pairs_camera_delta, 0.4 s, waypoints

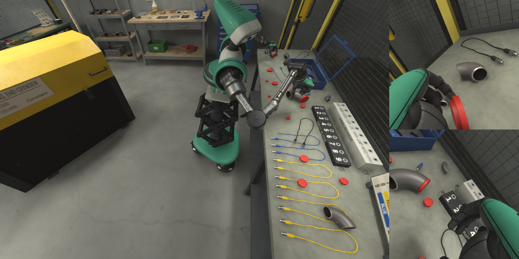R 626 -220 939, 7 65 76, 97 -22 10, 42, tips 15 18 124, 23 75 125, 6 75 125, -10 40 66, -22 39 59. L 826 -781 1602, 45 67 59, -78 62 -10, 37, tips 14 -10 124, 15 -80 125, 7 -45 63, -10 -42 56, -22 -42 51. Base. Camera 1647, -7 -66 -75

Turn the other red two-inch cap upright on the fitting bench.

R: position x=+0 y=+0 z=+0 rotation rx=+0.1 ry=+0.4 rz=+0.4 | L: position x=+3 y=+2 z=-4 rotation rx=-18.1 ry=+3.5 rz=-8.3 grip=-15 thumb thumb_x=+1 thumb_y=-13 thumb_z=-1 index index_x=+1 index_y=+13 index_z=-2 middle middle_x=+0 middle_y=+0 middle_z=+0 ring ring_x=+0 ring_y=+0 ring_z=+0 little little_x=+1 little_y=+1 little_z=+1 | base forward=+0 left=+0 turn_left=+0.0
